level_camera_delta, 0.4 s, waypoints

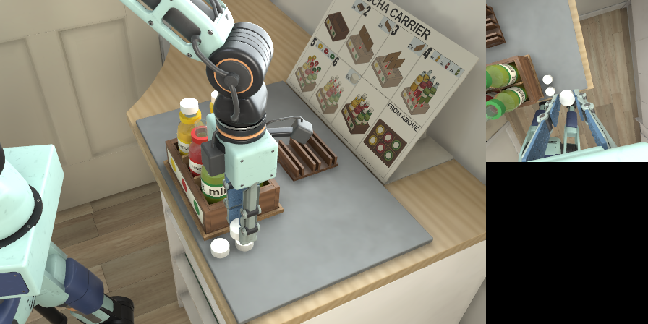R -1 577 490, 0 100 0, 43 0 -90, 33. Base. Camera 738, 0 68 73, 100 0 0

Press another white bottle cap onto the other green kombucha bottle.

R475439589500500501488 B500500500
